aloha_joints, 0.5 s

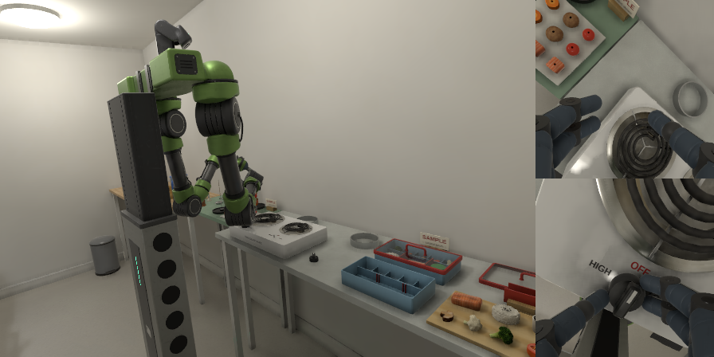R joints -44 15 92 40 -98 107, 381 165 948, 0 0 -100, 59 -81 0, 30, tips 0 -23 143, 12 23 146, -12 24 146. L joints 22 2 133 43 -91 116, 522 301 1121, 46 8 -88, 56 -80 22, 46, tips 0 32 146, 12 -31 146, -12 -31 146. Torso joints 721. Base. Camera -402 -1064 1429, 60 78 -18, 78 -62 -9
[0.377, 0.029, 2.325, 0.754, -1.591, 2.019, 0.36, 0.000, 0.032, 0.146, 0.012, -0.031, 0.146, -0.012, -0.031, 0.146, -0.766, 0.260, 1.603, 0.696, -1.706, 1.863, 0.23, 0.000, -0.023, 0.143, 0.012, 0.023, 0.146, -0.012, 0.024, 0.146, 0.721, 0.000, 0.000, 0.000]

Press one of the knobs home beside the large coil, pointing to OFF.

[0.370, 0.027, 2.328, 0.749, -1.588, 2.023, 0.36, 0.000, 0.032, 0.145, 0.012, -0.031, 0.146, -0.012, -0.031, 0.146, -0.670, 0.136, 1.921, 0.644, -1.733, 1.980, 0.36, 0.000, -0.032, 0.145, 0.012, 0.031, 0.146, -0.012, 0.030, 0.146, 0.721, 0.000, 0.000, 0.000]
